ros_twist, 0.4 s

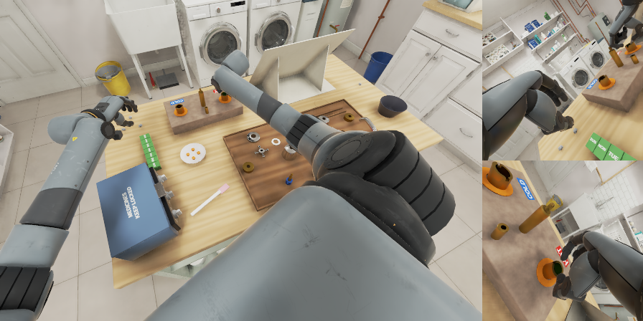R 703 -461 85, 6 -26 -96, 100 6 5, 14, tips 17 25 108, 26 68 109, 6 43 74, -13 40 66. L 745 -79 148, 33 -33 -88, -62 63 -47, 32, tips 17 -23 124, 26 -71 125, 6 -71 124, -15 -71 121. Base. Head -40 57. Camera 104 -46 634, 42 -36 -83, -65 -76 0

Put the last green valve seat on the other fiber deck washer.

right_twist: {linear: {x: -0.145, y: -0.070, z: 0.063}, angular: {x: 0.01, y: 0.00, z: 0.03}}
right_gripper: {position: 0.017}
right_thumb: {thumb_x: 0.000, thumb_y: -0.005, thumb_z: 0.000}
right_index: {index_x: 0.000, index_y: 0.004, index_z: 0.000}
right_middle: {middle_x: 0.000, middle_y: 0.000, middle_z: 0.000}
right_ring: {ring_x: 0.000, ring_y: 0.000, ring_z: 0.000}
left_twist: {linear: {x: 0.000, y: 0.000, z: 0.000}, angular: {x: 0.00, y: 0.00, z: 0.00}}
left_gripper: {position: 0.032}
left_thumb: {thumb_x: 0.000, thumb_y: 0.000, thumb_z: 0.000}
left_index: {index_x: 0.000, index_y: 0.000, index_z: 0.000}
left_middle: {middle_x: 0.000, middle_y: 0.000, middle_z: 0.000}
left_ring: {ring_x: 0.000, ring_y: 0.000, ring_z: 0.000}
cmd_vel: {linear: {x: 0.000, y: 0.000}, angular: {z: 0.000}}
head: {pan: 0.00, tilt: 0.00}
